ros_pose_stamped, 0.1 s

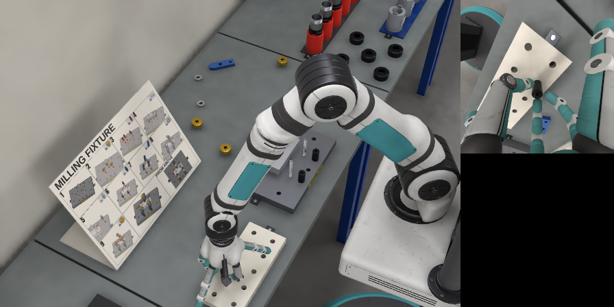R 439 232 58, 0 0 -100, 92 -39 0, 30, tips 0 -23 146, 112 -36 130, 14 19 146, -13 19 147, -113 -37 129. Base. Camera 25 975 1497, 30 -58 -76, -90 -44 -2
pose: {position: {x: 0.4393, y: 0.2322, z: 0.0581}, orientation: {x: 0.832, y: 0.555, z: -0.001, w: 0.001}}
gripper: {position: 0.0302}
thumb: {thumb_x: 0.0000, thumb_y: -0.0231, thumb_z: 0.1463}
index: {index_x: 0.1122, index_y: -0.0364, index_z: 0.1297}
middle: {middle_x: 0.0137, middle_y: 0.0188, middle_z: 0.1464}
ring: {ring_x: -0.0133, ring_y: 0.0187, ring_z: 0.1466}
little: {little_x: -0.1127, little_y: -0.0368, little_z: 0.1292}
base: {forward: 0.0000, left: 0.0000, turn_left: 0.000}

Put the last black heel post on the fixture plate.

pose: {position: {x: 0.4384, y: 0.2322, z: 0.0511}, orientation: {x: 0.832, y: 0.555, z: 0.000, w: 0.001}}
gripper: {position: 0.0303}
thumb: {thumb_x: 0.0000, thumb_y: -0.0227, thumb_z: 0.1465}
index: {index_x: 0.1125, index_y: -0.0365, index_z: 0.1294}
middle: {middle_x: 0.0132, middle_y: 0.0181, middle_z: 0.1463}
ring: {ring_x: -0.0132, ring_y: 0.0186, ring_z: 0.1465}
little: {little_x: -0.1129, little_y: -0.0369, little_z: 0.1289}
